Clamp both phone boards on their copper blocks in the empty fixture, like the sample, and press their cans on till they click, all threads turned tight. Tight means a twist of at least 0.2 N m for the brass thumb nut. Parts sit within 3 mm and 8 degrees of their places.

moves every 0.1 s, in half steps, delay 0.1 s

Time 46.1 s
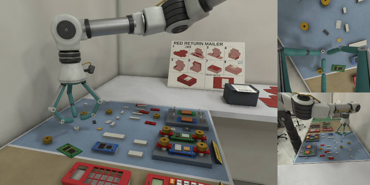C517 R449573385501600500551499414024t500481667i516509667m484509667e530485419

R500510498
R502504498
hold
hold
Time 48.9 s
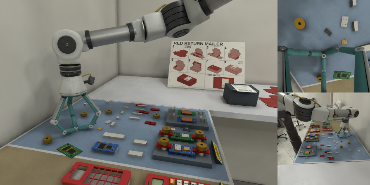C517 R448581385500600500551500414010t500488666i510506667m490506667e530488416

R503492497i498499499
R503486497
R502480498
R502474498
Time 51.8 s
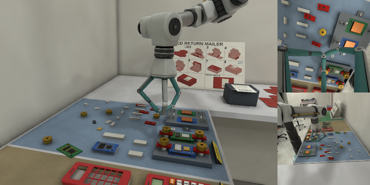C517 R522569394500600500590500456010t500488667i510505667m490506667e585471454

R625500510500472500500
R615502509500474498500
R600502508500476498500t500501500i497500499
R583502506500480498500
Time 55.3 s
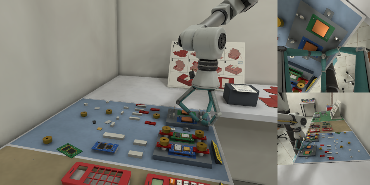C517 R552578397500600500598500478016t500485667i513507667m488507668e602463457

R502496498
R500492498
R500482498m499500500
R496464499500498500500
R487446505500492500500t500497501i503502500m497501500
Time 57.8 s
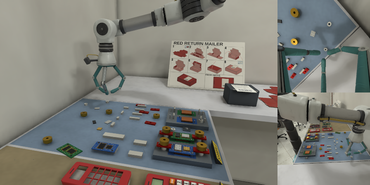C517 R463571447501600499501501600024t500482668i516509667m484509668e549474441

R500516500
hold
R502500498500500502500
R502498498
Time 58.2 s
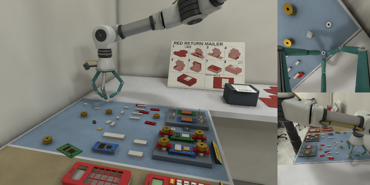C517 R462575448501600500499500600024t500482668i516509667m484509668e548477439

hold
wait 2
R502498498
R503500497
R503504497
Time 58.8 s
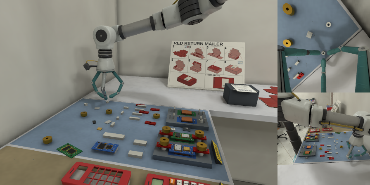C517 R462576448500600500499500600024t500482668i516509667m484509668e548477439

R505510497
R503516497
R503520497
R503520497
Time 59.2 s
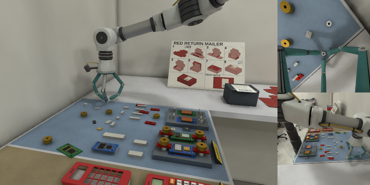C517 R463578448500600500499500600024t500482668i516509667m484509668e548478439

R503518497
R503512497
hold
hold
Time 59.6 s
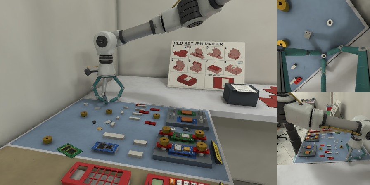C517 R463581448500600500499500600024t500482667i516509667m484509668e547479438

Rt500502500i498499500m503499499
Rt500504500i496497500m505498500
hold
Rt500504501i496498500m504498500
Rt500504501i496498500m504497500
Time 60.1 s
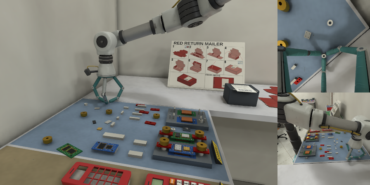C517 R463581448500600500499500600016t500486667i513507667m488507667e547479438

Rt500504501i496498500m504497500
R502500500t500500501i499500500m500499500
Rt500501499i497498498m503499498
hold
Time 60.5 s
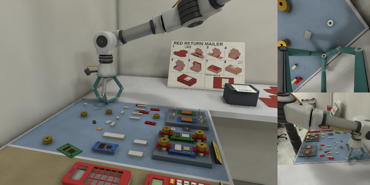C517 R463581448500600500499500600011t500488668i511506668m490506668e547479438

R502498500
R502492500i498499499
R503486497
R502480498m502498499
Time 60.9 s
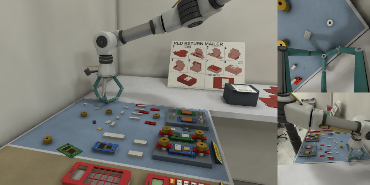C517 R463581448500600500499500600010t500488667i510506667m491506667e547479438

R503474497t500502499
R502472498
R502472498
R501476496
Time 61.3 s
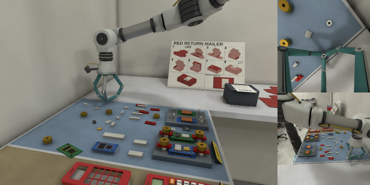C517 R463577449500600500499500600010t500488667i510506667m490505667e548477439

R502482498
hold
hold
hold
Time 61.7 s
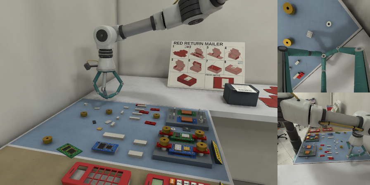C517 R463575448500600500499500600010t500488667i510506667m490505667e549476440

hold
R511492493500494500500
R524486486500488500500
R551472474500472500500
R580462463500458500500
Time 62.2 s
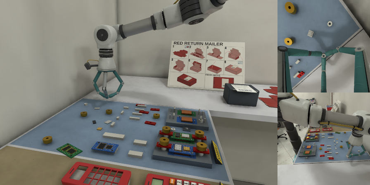C517 R465574448500600500495500600010t500488667i510506667m490505667e552475442

R606460451500444500500
R623468445500436500500
R630480440500430498500
R634490439500428498500
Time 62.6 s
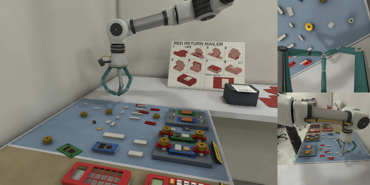C517 R481569440499600501464499593010t500488667i510506667m490505667e569470451

R633496437500428498500
R636498438498428498500
R633500437498428498500
R632500439498428498500
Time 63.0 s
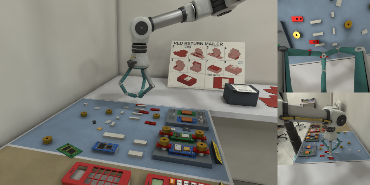C517 R500568432499600501433499574010t500488667i510506667m490505667e582466455

R628502440500432498500
R619502444500436498500
R600502453500446498500
R579502461500456498500
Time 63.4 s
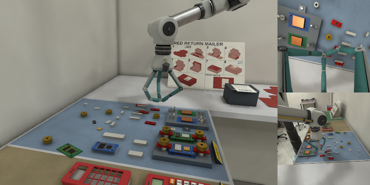C517 R524569421499600501408499538010t500488667i510506667m490505667e598459457

R551504474498472498500
R531504485498484500500
hold
R505502497500498500500
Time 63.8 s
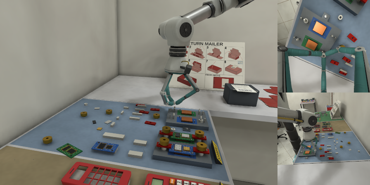C517 R532570418500600500403500523010t500488667i510506667m490505667e601458457

hold
hold
hold
hold
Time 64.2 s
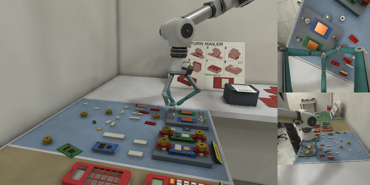C517 R533570417500600500402500522010t500488667i510506667m490505667e601458457

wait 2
R502500498
R502502498
R502506498
R502510498
R502514498
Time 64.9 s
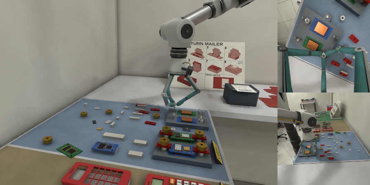C517 R533571418500600500403500522010t500488667i510506667m490505667e601458457

R502518498
R502522498
R502524498
R502524498
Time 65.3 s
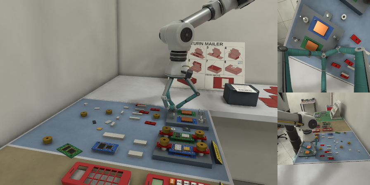C517 R533574418500600500403500522010t500488667i510506667m491505667e600459457

R502516498
R502508498
hold
Ri499498499
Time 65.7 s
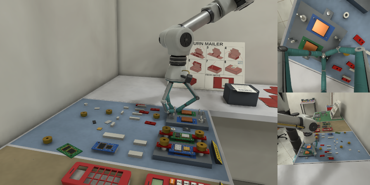C517 R533578418500600500403500522010t500488667i510506667m491505667e599461457

hold
hold
Rt500501499i499499499m501499499
Rt500500501i499500500m500499500
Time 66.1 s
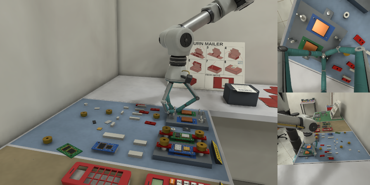C517 R533578418500600500403500522010t500488667i511505667m491505667e599461457

Rt500499500i500501500m499501500
Rt500498500i501501500m498501500
Rt500497500i502502500m498501500
Ri502501500m498501500
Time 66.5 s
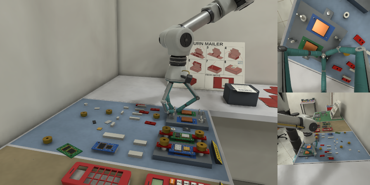C517 R533578418500600500403500522014t500486667i512506668m489506667e599461457

hold
Rt500499500
R501494496t500499500
R501490496t500499500
R500474498m499501500
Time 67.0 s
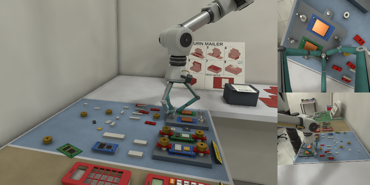C517 R533577417500600500403500522017t500484667i513507668m488507668e599461457

R498456498500504500500i500501500
R486444501502518500500t500498501i503502500m497502500
R468440505502540500500
R451446509502562500500e482492502
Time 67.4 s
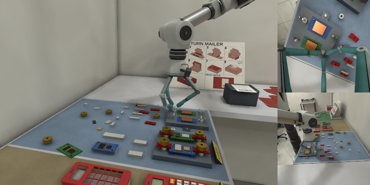C517 R531570418500600500405500531022t500483668i515509668m485509668e600459457

R437456512502578502500t500499500
R431468514500586502500
R427482514501590504500
R428490516501592504500
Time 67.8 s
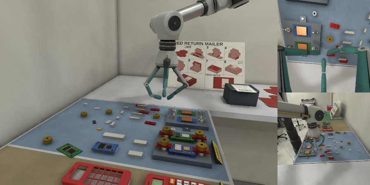C517 R520564421499600501429499570024t500482668i516509668m484509668e594460457

R427496515503592503500
R427498515502592502500
R427498515502592502500
R428498516501592504500
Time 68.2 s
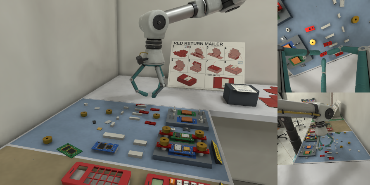C517 R507564424499600502474498597024t500482668i516509668m484509668e585464456

R428496516501592506500
R428496516501592506500
R427496515501590506500e447516485
R425498515501590504500
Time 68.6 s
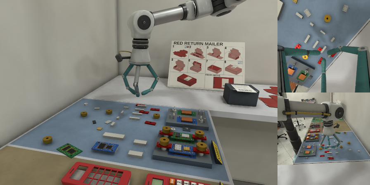C517 R496564427498600503520497598024t500482668i516509668m484509668e579467454

R427498515501592506500
R427498515501592506500
R427496515501592506500
R427496515499592506500
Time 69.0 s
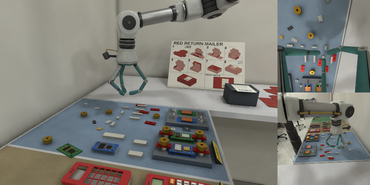C517 R484564429498600504567498575024t500482668i516509668m484509668e570470451

R427496515499592506500
R430498516499592506500
R427498515502592508500
R427498515502592508500
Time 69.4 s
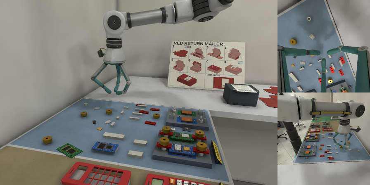C517 R472564433497600505595501531024t500482668i516509668m484509668e561473447

R427496515500590508500
R428496516500590508500
R428496516500592508500
R427498515500592508500
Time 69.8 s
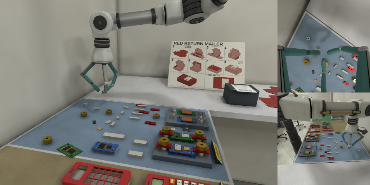C517 R459564436496600507598505479024t500482668i516509668m484509668e551475441

R427496515500592508500
R433506513498586509500
R440520514500578508500
R451536509500564508500
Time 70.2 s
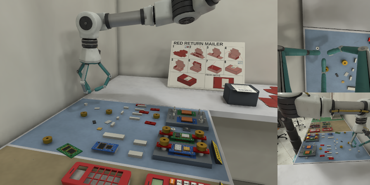C517 R446565439496600508570508430024t500482668i516509668m484509668e537477431

R463550507501548506500
R478552503501532504500
R490540500
R496522499500508502500
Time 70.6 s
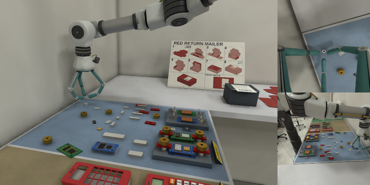C517 R440573440495600509553510416024t500482668i516509668m484509668e532479425

hold
R502502498
hold
hold
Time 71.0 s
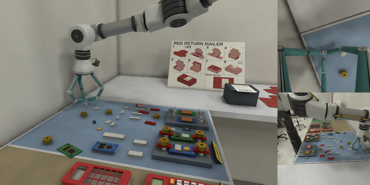C517 R440575440495599509551510415024t500482668i516509668m484509668e530480423

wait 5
R503494497
hold
hold
hold
R503498497
R503500497
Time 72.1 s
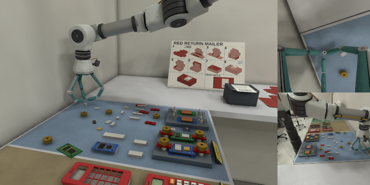C517 R440575440495599509551510415024t500482668i516509668m484509668e530480423

R503506497
R505510497
R505516497
R505518497
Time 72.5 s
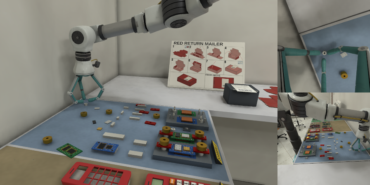C517 R440577440495599509551510415024t500482668i516509668m484509668e530480423

R503520497
R503518497
R503512497
hold
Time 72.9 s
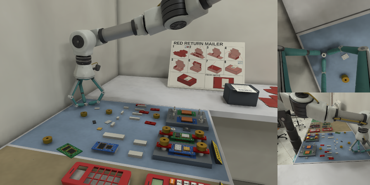C517 R440580440495599509551510415024t500482668i516509668m484509668e530482421

hold
Rt500503500i497499500m503499500
Rt500505500i495498500m504497500
Rt500505500m504497500
Rt500505500i496497500m504497500
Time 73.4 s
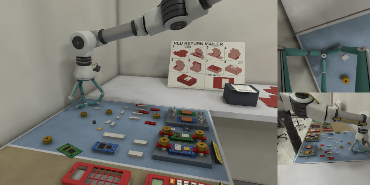C517 R440581440495599509551510415016t500486668i513508667m487507667e530482421

Rt500505500i496497500m504498500
Rt500505500i496497500m505498500
Rt500501499i498499499m502499499
R502498498t500502498i497499498m503499498
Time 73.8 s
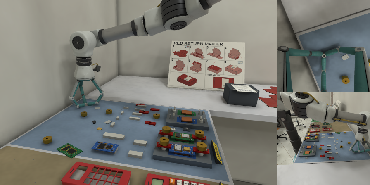C517 R440581440495599509551510415010t500489668i511506668m490505668e530482421

hold
R502494498t500502498m502499498
R503490497
R503484497
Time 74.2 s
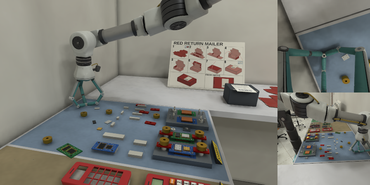C517 R440581440495599509551510415010t500489667i510506667m490505667e529482421

R503480497
R503474497
R503472497
R502472498
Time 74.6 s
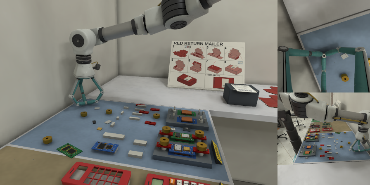C517 R440579440495599509551510415010t500489667i510507667m490505667e530481422

R501476496
R502482498
hold
hold
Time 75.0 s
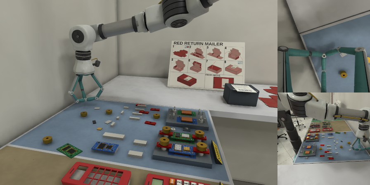C517 R440575440495599509551510415010t500489667i510507667m490505667e531480423

hold
R503496495
hold
Rt500501500i497497498
hold
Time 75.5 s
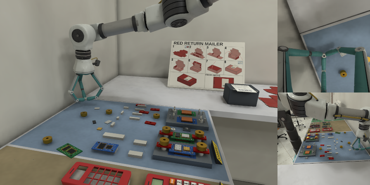C517 R440575440495599509551510415010t500489667i510507667m490505667e531480424

R507494496
R515492494500498500500
R539486489500492500500
R570476482500486500500
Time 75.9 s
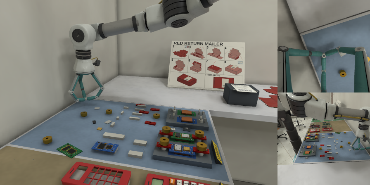C517 R441574440495599509552510415010t500489667i510506667m490505667e534480426

R599468475500480500500
R618464471498478500500
R628468469498476498500
R632476466498474498500
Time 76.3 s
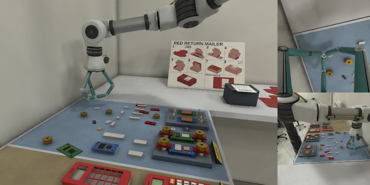C517 R457570436493599508561511421010t500489667i510506667m490505667e552479440

R633484463500472498500
R635490463500472498500
R636494465498472498500
R636496465498474498500
